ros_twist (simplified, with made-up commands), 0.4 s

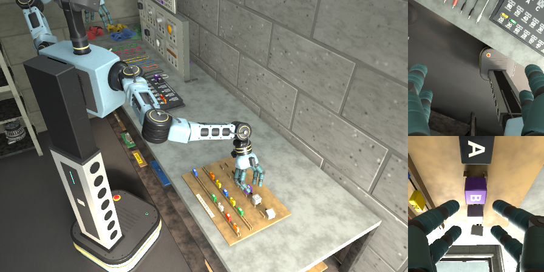R 78 -761 922, -21 -40 -89, 88 -48 1, 38, tips 19 -27 131, 19 27 131, -19 27 131, -19 -27 131. L 401 269 1262, 0 0 -100, 0 -100 0, 112, tips 19 66 131, 19 -66 131, -19 -66 131, -19 66 131. Base. Camera -733 -1023 1828, 67 39 -63, 51 -86 1

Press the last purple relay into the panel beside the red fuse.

right_twist: {linear: {x: 0.000, y: 0.001, z: -0.027}, angular: {x: -0.01, y: 0.01, z: -0.02}}
right_gripper: {position: 0.038}
right_thumb: {thumb_x: 0.000, thumb_y: 0.000, thumb_z: 0.000}
right_index: {index_x: 0.000, index_y: 0.000, index_z: 0.000}
right_middle: {middle_x: 0.000, middle_y: 0.000, middle_z: 0.000}
right_ring: {ring_x: 0.000, ring_y: 0.000, ring_z: 0.000}
left_twist: {linear: {x: 0.000, y: 0.000, z: 0.000}, angular: {x: 0.00, y: 0.00, z: 0.00}}
left_gripper: {position: 0.112}
left_thumb: {thumb_x: 0.000, thumb_y: 0.000, thumb_z: 0.000}
left_index: {index_x: 0.000, index_y: 0.000, index_z: 0.000}
left_middle: {middle_x: 0.000, middle_y: 0.000, middle_z: 0.000}
left_ring: {ring_x: 0.000, ring_y: 0.000, ring_z: 0.000}
cmd_vel: {linear: {x: 0.000, y: 0.000}, angular: {z: 0.000}}
